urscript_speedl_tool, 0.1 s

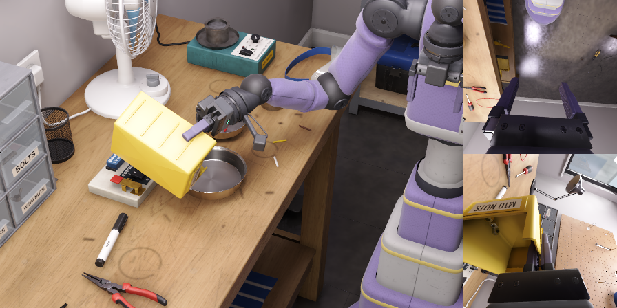R -88 886 1130, -73 14 -67, 19 -90 -40, 3. L 338 747 1051, 0 100 0, 91 0 -42, 68. Camera 1072, -1 64 77, 100 1 0

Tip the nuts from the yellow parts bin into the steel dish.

speedl(in_tool([0.008, -0.053, -0.079, -0.56, -0.24, 0.14]), a=5) # right
rq_move(255) # right
speedl(in_tool([0.003, 0.001, 0.000, 0.00, 0.00, 0.00]), a=5) # left
rq_move(0) # left
